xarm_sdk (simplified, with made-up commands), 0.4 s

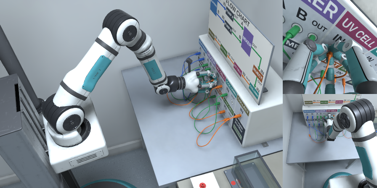R 719 119 163, 97 -12 -19, -17 -94 -30, 6, tips 0 -11 143, 11 -3 143, 6 9 143, -6 9 142, -10 -4 142. Camera 163 -771 1170, 16 68 -72, 94 -33 -10
arm.set_servo_cartesian([718.7, 118.5, 162.6, -122.2, -69.1, -66.4])
arm.set_gripper_position(33)
arm.move_thumb(0.0, -11.4, 142.8)
arm.move_index(11.3, -3.2, 142.6)
arm.move_middle(6.4, 8.7, 142.7)
arm.move_ring(-5.7, 9.3, 142.0)
arm.move_little(-10.5, -3.8, 142.1)

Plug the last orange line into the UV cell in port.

arm.set_servo_cartesian([722.0, 118.3, 162.6, -121.9, -69.2, -66.6])
arm.set_gripper_position(126)
arm.move_thumb(0.0, 12.9, 123.4)
arm.move_index(-21.4, 7.3, 111.2)
arm.move_middle(-14.4, -19.2, 111.0)
arm.move_ring(13.7, -18.5, 111.7)
arm.move_little(21.9, 7.7, 111.8)
